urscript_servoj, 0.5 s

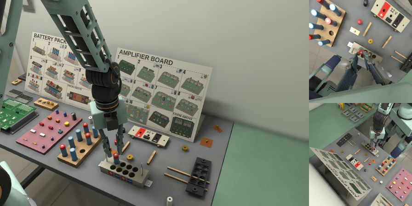R joints -7 23 10 132 -11 25 -38, 368 98 104, 1 -1 -100, 90 -43 1, 22. Torso joints 394. Base. Camera 81 -350 675, 58 55 -59, 70 -72 2
servoj([-0.1263, 0.4073, 0.1821, 2.3054, -0.1931, 0.4368, -0.6618])
rq_move(214)
set_torso([0.394])
set_base([0.000, 0.000, 0.0000])

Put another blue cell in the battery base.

servoj([-0.3580, 0.3162, 0.2386, 2.3566, -0.1651, 0.4895, -0.3985])
rq_move(203)
